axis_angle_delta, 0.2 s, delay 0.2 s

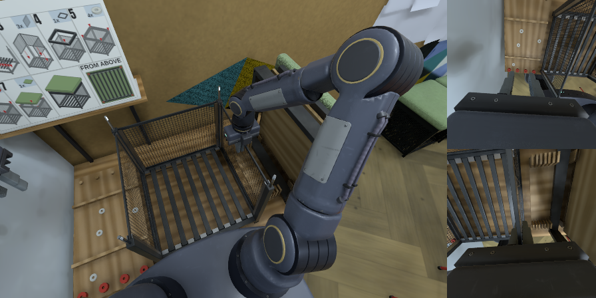R 420 -249 268, 0 0 -100, 0 -100 0, 4. L 394 334 462, 0 0 -100, 0 -100 0, 30. Base. Camera 39 -28 881, 53 -22 -82, -38 -92 0

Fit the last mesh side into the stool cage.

right position: 0.0 0.0 0.1; rotation: 0.07 0.88 -0.47 0.1; gripper: 5.1
left position: 0.0 0.0 0.0; gripper: 5.8
base: 0.0 0.0 0.0
